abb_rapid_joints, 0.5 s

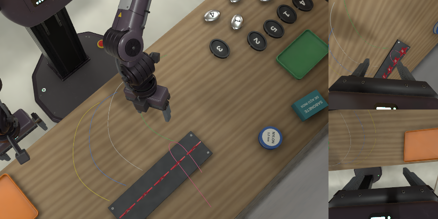R joints -14 129 22 121 -71 34 139, 400 -320 1055, 0 0 -100, 0 -100 0, 110. L joints 126 4 -125 90 -54 19 110, 558 -8 1001, 29 -4 -96, 88 41 25, 77. Torso joints 707. Base. Camera 811 -207 2038, -22 21 -95, 68 73 0
T_ROB_R: MoveAbsJ [-14.5,129.2,22.4,120.7,-71.2,33.6,139.4], vmax, fine, tool0;
T_ROB_R: g_MoveTo 110.0;
T_ROB_L: MoveAbsJ [125.7,4.4,-125.5,89.5,-53.8,19.3,110.0], vmax, fine, tool0;
T_ROB_L: g_MoveTo 77.2;
Set_torso [707.4];
Set_base [0.0,0.0,0.0];

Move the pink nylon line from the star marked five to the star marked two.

T_ROB_R: MoveAbsJ [-14.5,129.3,22.4,120.6,-71.3,33.7,139.3], vmax, fine, tool0;
T_ROB_L: MoveAbsJ [122.9,1.2,-130.1,91.0,-46.1,3.6,70.0], vmax, fine, tool0;
T_ROB_L: g_MoveTo 20.4;
Set_torso [706.5];
Set_base [-0.1,0.0,0.0];
